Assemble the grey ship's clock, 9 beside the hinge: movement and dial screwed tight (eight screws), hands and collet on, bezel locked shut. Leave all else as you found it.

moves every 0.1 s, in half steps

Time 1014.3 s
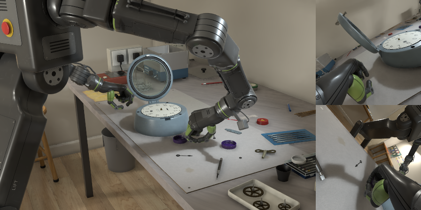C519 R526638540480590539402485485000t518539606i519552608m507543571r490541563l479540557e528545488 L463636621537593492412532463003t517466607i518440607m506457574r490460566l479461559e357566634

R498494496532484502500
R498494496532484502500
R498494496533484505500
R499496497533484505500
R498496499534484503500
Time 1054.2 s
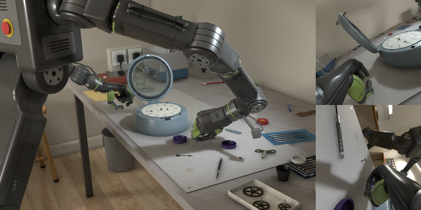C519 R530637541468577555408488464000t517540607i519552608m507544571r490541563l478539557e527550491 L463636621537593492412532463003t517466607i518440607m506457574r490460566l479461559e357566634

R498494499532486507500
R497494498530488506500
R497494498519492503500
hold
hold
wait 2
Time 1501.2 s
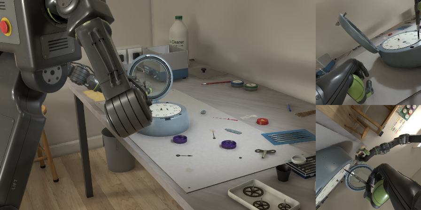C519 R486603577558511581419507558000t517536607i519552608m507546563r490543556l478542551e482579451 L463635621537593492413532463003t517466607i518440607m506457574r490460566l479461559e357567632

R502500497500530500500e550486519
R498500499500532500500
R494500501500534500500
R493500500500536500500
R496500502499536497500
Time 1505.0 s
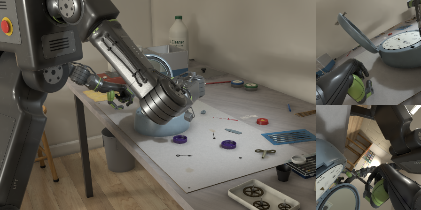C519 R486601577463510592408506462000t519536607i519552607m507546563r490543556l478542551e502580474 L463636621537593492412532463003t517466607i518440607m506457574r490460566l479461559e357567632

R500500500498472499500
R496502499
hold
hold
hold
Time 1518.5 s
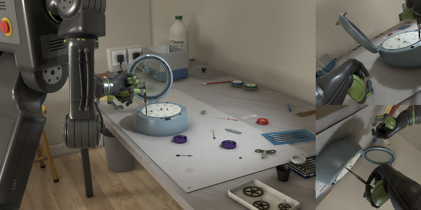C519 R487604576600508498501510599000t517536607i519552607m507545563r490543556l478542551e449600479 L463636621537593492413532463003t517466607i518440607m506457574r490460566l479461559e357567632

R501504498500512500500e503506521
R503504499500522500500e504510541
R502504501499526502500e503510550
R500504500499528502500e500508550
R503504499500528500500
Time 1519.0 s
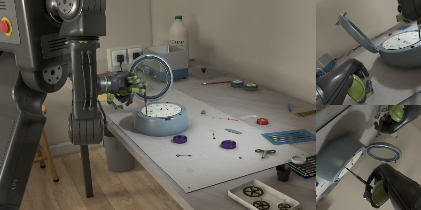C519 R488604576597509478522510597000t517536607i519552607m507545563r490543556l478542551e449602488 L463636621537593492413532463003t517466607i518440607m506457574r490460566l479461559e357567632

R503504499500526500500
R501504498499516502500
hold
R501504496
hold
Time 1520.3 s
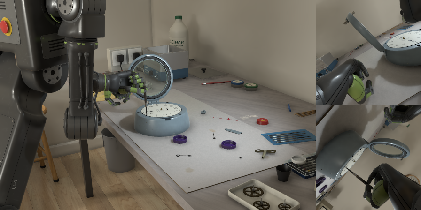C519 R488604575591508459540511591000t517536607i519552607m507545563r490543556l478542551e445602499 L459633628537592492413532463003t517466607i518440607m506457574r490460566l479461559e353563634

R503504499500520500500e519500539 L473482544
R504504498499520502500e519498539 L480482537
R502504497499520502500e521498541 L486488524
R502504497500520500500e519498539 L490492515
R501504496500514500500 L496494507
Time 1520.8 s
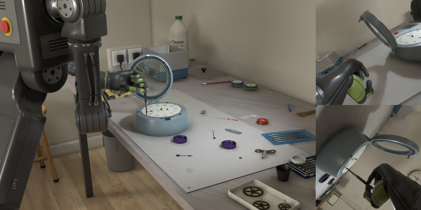C519 R488604575582508444556510582000t517536607i519552607m507545563r490543556l478542551e450602510 L454630637537593492413532463003t517466607i518440607m506457574r490460566l479461559e348557636

hold
R501504496
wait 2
Rt504513494i504485488
hold
L502498497
hold
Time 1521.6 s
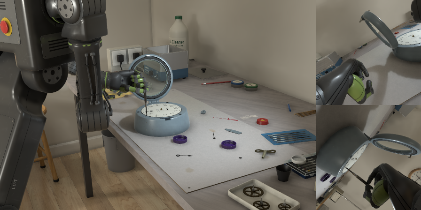C519 R488604575581508442557510581000t518536607i519552607m507545563r490543556l478542551e450602511 L454629637537593492413532463003t517466607i518440607m506457574r490460566l479461559e348556637

L502498497
hold
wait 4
R501504498500512500500e509496523
R501504498500524500500e516492544
R503504499500530500500e514490550
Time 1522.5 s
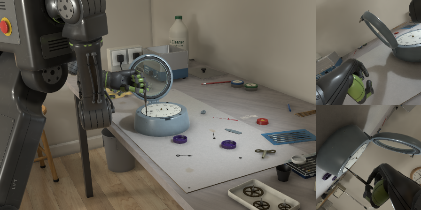C519 R488604575576508435564510576000t518536607i519552607m507545563r490543556l478542551e452601515 L454629637537593492413532463003t517466607i518440607m506457574r490460566l479461559e348556637

R504504498499528502500
R503504495499518502500
hold
hold
R501504496
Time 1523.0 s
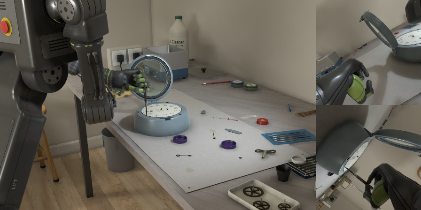C519 R488604574567509426573511567000t518536607i519552607m507545563r490543556l478542551e452600521 L454629637537593492413532463003t517466607i518440607m506457574r490460566l479461559e348557637

hold
hold
hold
hold
R501502496504498505500e509500497
R501500496509494508500e513502492
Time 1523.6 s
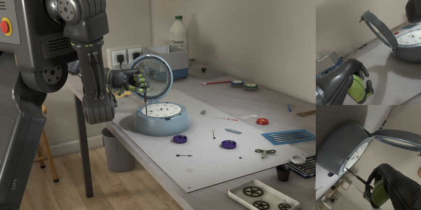C519 R488604575567512427572511568000t518536607i519552607m507545563r490543556l478542551e453600521 L454629637537593492413532463003t517466607i518440607m506457574r490460566l479461559e348557637

R501500496512496511500
R501500496511500512500e504500498
R501500496511502512500 L499498497
R499500497511502509500
R499498497507502507500
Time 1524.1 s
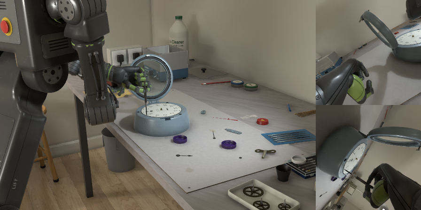C519 R488604575566525429571510570000t518536607i519552608m507545563r490543556l478542551e454600520 L454630637537593492413532463003t517466607i518440607m506457574r490460566l479461559e348557636

R499494497
R499490497
R499486497
R499482497
R499480497
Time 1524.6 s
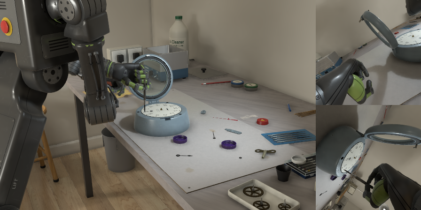C519 R488601574565526429571511569000t519536607i519552607m507545563r490543556l478542551e454600520 L454630637537593492413532463003t517466607i518440607m506457574r490460566l479461559e348557636

R501486498
hold
Rt501513493
R501498496
hold
hold
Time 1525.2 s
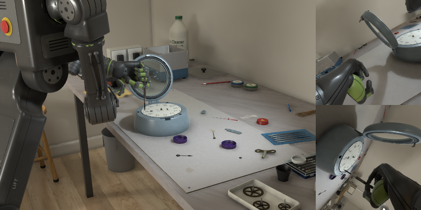C519 R488600574565526429571511569000t519536607i519552607m507545563r490543556l478542551e454600521 L454630637537593492413532463003t517466607i518440607m506457574r490460566l479461559e348557636

hold
hold
hold
hold
hold
hold
R502500497
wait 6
R507496504500478500500
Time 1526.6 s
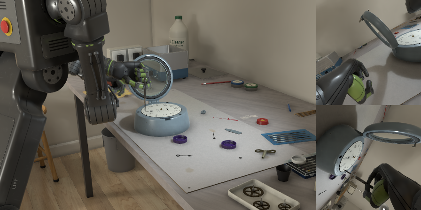C519 R488600575567526430570511571000t519536607i519552607m507545563r490543556l478542551e454600521 L454630637537593492413532463003t517466607i518440607m506457574r490460566l479461559e348557636

R516498513500458500500
R518498512500452500500
R518498512500450500500
R517500514500450500500
R519500515502450501500
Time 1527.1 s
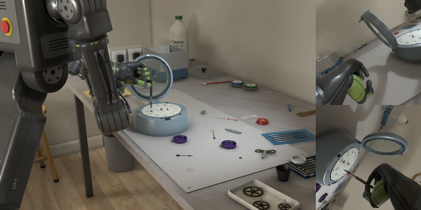C519 R494600581591526467531511595000t519536607i519552607m507545563r490543556l478542551e464601506 L454630637537593492413532463003t517466607i518440607m506457574r490460566l479461559e348557636

R517500514502450501500 L503500495
R518498512500450500500 L504500491
R519500511500450500500t500513493 L508502484
R519500511502450501500 L512504479
R518500512502450501500 L511506476
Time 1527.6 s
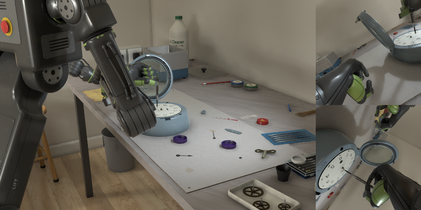C519 R499600586596526513484511598000t518536606i519552608m507545563r490543556l478542551e483596490 L456631634537593492413532463003t517466607i518440607m506457574r490460566l479461559e350558636

R520498513500450500500 L511506476
R520498513500452500500 L513506477
R520498513502452501500 L512506479
R521500512502450501500 L509506479
R521500512502450501500 L510506478
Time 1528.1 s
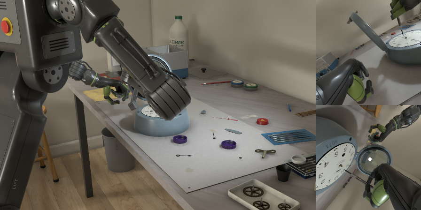C519 R504601592580526554442511581000t518536606i519552608m507545563r490543556l478542551e504580477 L459633628537593492412532463003t517466607i518440607m506457574r490460566l479461559e352562634

R520498513500450500500 L513506477
R520500513500450500500 L512506479e516508498
R520500513500450500500 L510506478
R520500513499448502500 L509506479
R522498514501448503500 L509506479
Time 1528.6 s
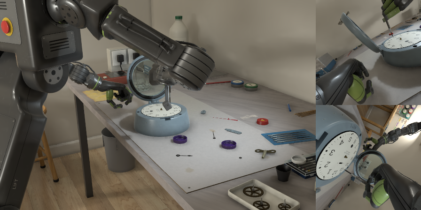C519 R508601597546527585411511545000t518536606i519552608m507545563r490543556l478542551e518561475 L462635622537593492412531463003t517466607i518440607m506457574r490460566l479461559e355565633

R522498514502450501500 L508504484
R520500513500450500500 L504500491
R518500512500452500500
R509498508500470500500
L498498499
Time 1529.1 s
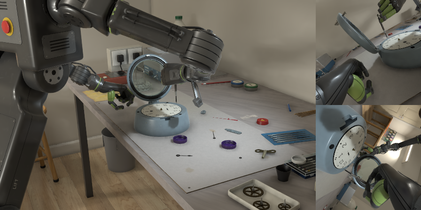C519 R512601601513526596401510511000t518536606i519552608m507545563r490543556l478542551e525553485 L464636621537593492413531463003t517466607i518440607m506457574r490460566l479461559e357567632

hold
hold
hold
hold
R497498501 L497500501
R494498501 L496500502
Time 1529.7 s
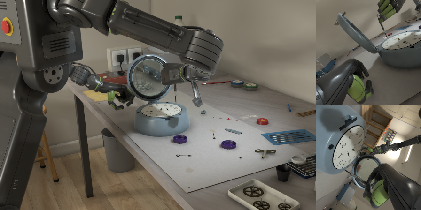C519 R512601601513526596401510511000t518536606i519552608m507545563r490543556l478542551e525553485 L463636621537593492412532463003t517466607i518440607m506457574r490460566l479461559e357567632

hold
hold
hold
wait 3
R499500497506498502500
R499504494511498505500
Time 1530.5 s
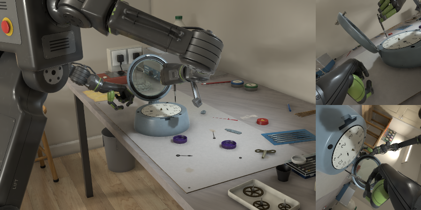C519 R512601601513525596401510510000t518536606i519552608m507545563r490543556l478542551e524554485 L463636621537593492413532463003t517466607i518440607m506457574r490460566l479461559e357567632

R499508494514500504500
R501506496512502503500t500513494i504485487
R499502497508502503500
hold
hold
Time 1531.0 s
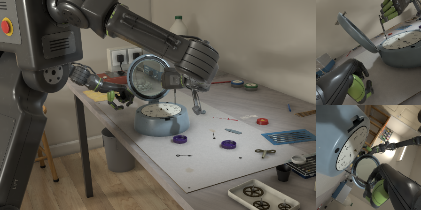C519 R512603600512517598401505512000t518536606i519552608m507545563r490543556l478542551e522559484 L463636621537593492413532463003t517466607i518440607m506457574r490460566l479461559e357567632

R498498499
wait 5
R497500501
hold
R497502498
R497504498
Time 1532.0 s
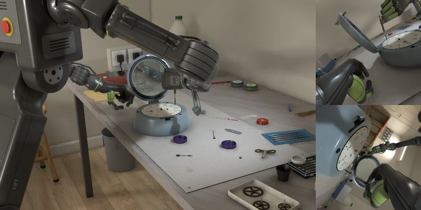C519 R512603600512517598401505512000t518536606i519552608m507545563r490543556l478542551e521559484 L463636621537593492413532463003t517466607i518440607m506457574r490460566l479461559e357567632

R498506499
L498498499
hold
R498504499
hold
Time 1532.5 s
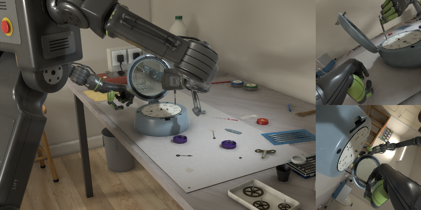C519 R512604600512517598401505512000t517536606i519552608m507545563r490543556l478542551e521560484 L463636621537593492413532463003t517466607i518440607m506457574r490460566l479461559e357567632

hold
hold
hold
hold
hold
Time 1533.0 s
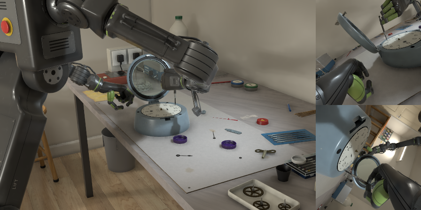C519 R512604600512517598401505512000t517537606i519552608m507545563r490543556l478542551e521560484 L463636621537593492413532463003t517466607i518440607m506457574r490460566l479461559e357567632

hold
hold
hold
hold
hold
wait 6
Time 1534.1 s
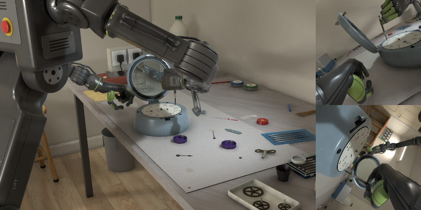C519 R512604600512517598401505512000t516537606i519552608m507545563r490543556l478542551e521560484 L463636621537593492413532463003t517466607i518440607m506457574r490460566l479461559e357567632

hold
hold
hold
hold
hold
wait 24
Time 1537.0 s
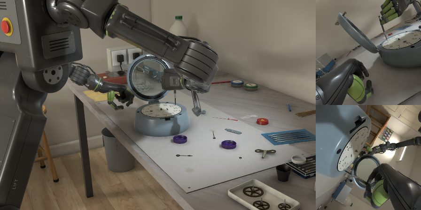C519 R512604600512517598401505512000t517536606i519552608m507545563r490543556l478542551e521560484 L463636621537593492413532463003t517466607i518440607m506457574r490460566l479461559e357567632

Rt503512495i504485486
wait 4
R498500496
R498496496
R497494498
R497492501
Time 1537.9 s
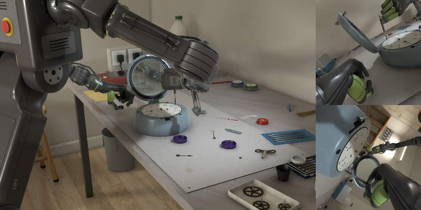C519 R512603600513517598401505512000t518536606i519552608m507545563r490543556l478542551e521559484 L463636621537593492412532463003t517466607i518440607m506457574r490460566l479461559e357567632

hold
R498496499
hold
hold
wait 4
R498500499
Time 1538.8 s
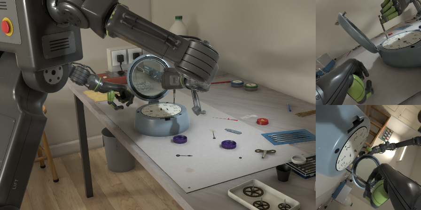C519 R512603600512517598401505512000t518536606i519552608m507545563r490543556l478542551e522559484 L463636621537593492413532463003t517466607i518440607m506457574r490460566l479461559e357567632

hold
R497500501
hold
hold
R497498498
hold
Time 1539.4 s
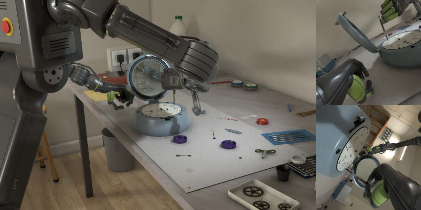C519 R512604600512517598401505512000t518536606i519552608m507545563r490543556l478542551e521559484 L463636621537593492413532463003t517466607i518440607m506457574r490460566l479461559e357567632

hold
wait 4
R498494499
R498492499
R500494500503500495500
R502498501507500493500
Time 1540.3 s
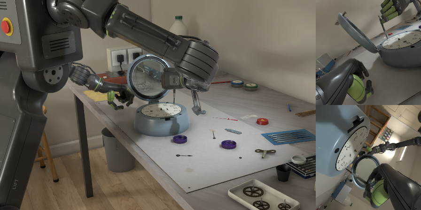C519 R512603600513516598401507512000t518536606i519552608m507545563r490543556l478542551e521559483 L463636621537593492413532463003t517466607i518440607m506457574r490460566l479461559e357567632

R502500501506500494500
Rt500512495i504484485
hold
hold
hold
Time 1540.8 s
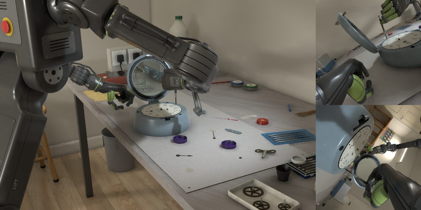C519 R512603600513513598401509512000t518536606i519552608m507545563r490543556l478542551e521560483 L463636621537593492413532463003t517466607i518440607m506457574r490460566l479461559e357567632

hold
hold
R494498501
R492498502
R492498502
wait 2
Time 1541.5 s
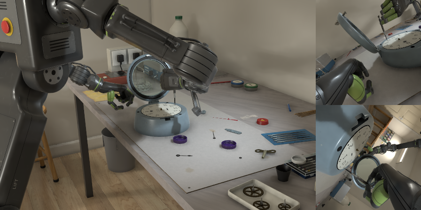C519 R511603601513513598401509512000t518536606i519552608m507545563r490543556l478542551e521560484 L463636621537593492413532463003t517466607i518440607m506457574r490460566l479461559e357567632

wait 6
R498500499
hold
R498500499
R498500499
hold
R497500501
hold
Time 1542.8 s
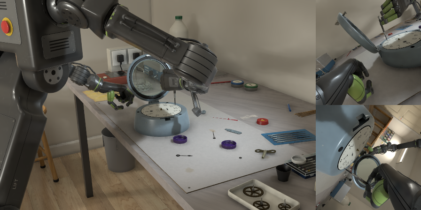C519 R511603601513513598401509512000t517536606i519552608m507545563r490543556l478542551e521561484 L463636621537593492413532463003t517466607i518440607m506457574r490460566l479461559e357567632

hold
hold
hold
hold
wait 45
R501500496
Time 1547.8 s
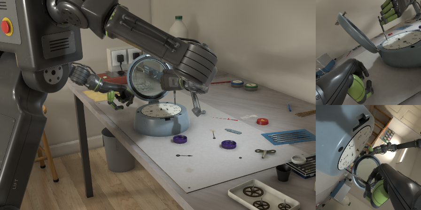C519 R511604601513513598401509512000t517536606i519552608m507545563r490543556l478542551e521561484 L463636621537593492413532463003t517466607i518440607m506457574r490460566l479461559e357567632

R501502496t502512495
R501504496494500501500
R499504497487500501500
hold
hold
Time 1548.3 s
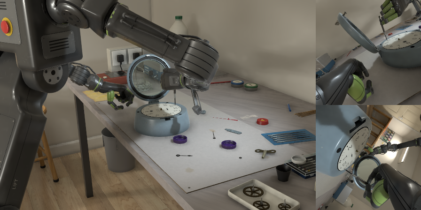C519 R512604600513518597401509511000t517536606i519552608m507545563r490543556l478542551e522559484 L463636621537593492413532463003t517466607i518440607m506457574r490460566l479461559e357567632

hold
hold
R498504499492514502500
R497504501487528501500
R497504498490532501500
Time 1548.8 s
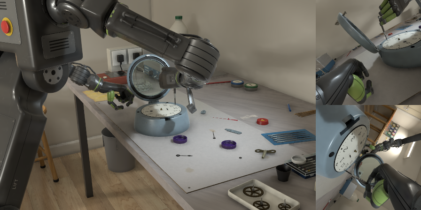C519 R512604601525524594403509523000t517536606i519552608m507545563r490543556l478542551e522558483 L463636621537593492413532463003t517466607i518440607m506457574r490460566l479461559e357567632

R497504498496532499500
R498504499497532501500
R498504499500532500500
R498504499500532500500
R498504499498532499500
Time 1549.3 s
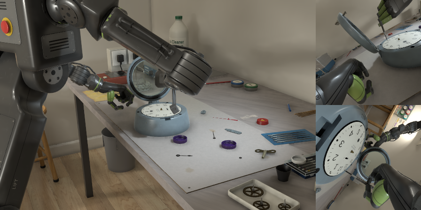C519 R512604601550525583414508550000t517536607i519552607m507545563r490543556l478542551e517565478 L463636621537593492413532463003t517466607i518440607m506457574r490460566l479461559e357567632

R498504499498532499500
R498504499500530500500
R499504497500520500500
hold
hold
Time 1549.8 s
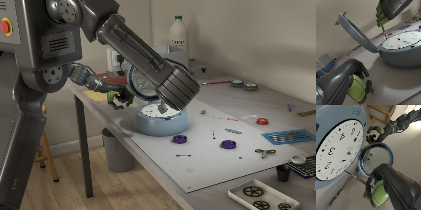C519 R513604600564525573424508564000t517536607i519552607m507545563r490543556l478542551e509574477 L463636621537593492413532463003t517466607i518440607m506457574r490460566l479461559e357567632

hold
R499504497498500499500
R499504497
hold
hold
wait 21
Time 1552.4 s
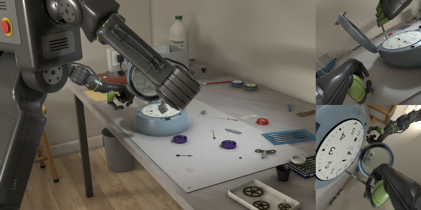C519 R513604600564525573423508564000t517536607i519552607m507545563r490543556l478542551e510573477 L463636621537593492413532463003t517466607i518440607m506457574r490460566l479461559e357567632

R499504497503510495500
R498504499507518493500
R498504499505522496500
R499504497501524498500
R500504500498526499500t504513494i504485486
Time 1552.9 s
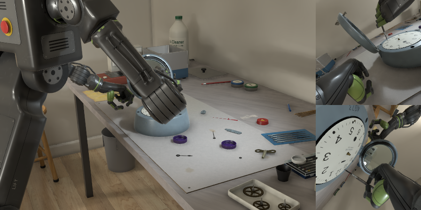C519 R513604600574520564434508575000t517536607i519552607m507545563r490543556l478542551e500583477 L463636621537593492413532463003t517466607i518440607m506457574r490460566l479461559e357567632

R500504500498524499500
R499504497500514500500
R499504497500506500500
R499504497
hold
